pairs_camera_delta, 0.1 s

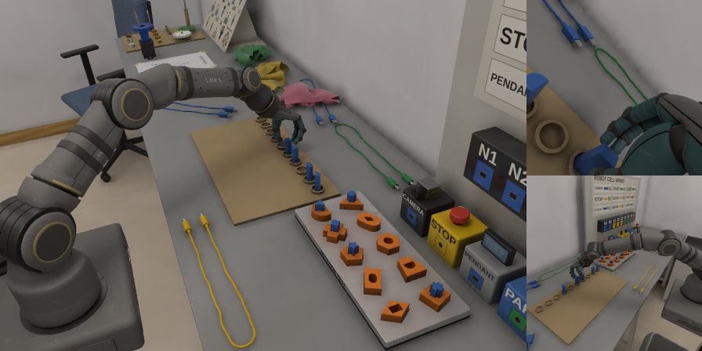R 65 -90 1158, 7 82 56, 94 -25 24, 22, tips 12 22 104, 20 57 105, 5 57 105. Base. Camera 635, -7 -82 -56

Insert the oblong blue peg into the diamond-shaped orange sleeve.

position x=+0 y=+0 z=+0 grip=-6 thumb thumb_x=+0 thumb_y=+5 thumb_z=+0 index index_x=+0 index_y=-4 index_z=+0 middle middle_x=+0 middle_y=-5 middle_z=+0 | base forward=+0 left=+0 turn_left=+0.0
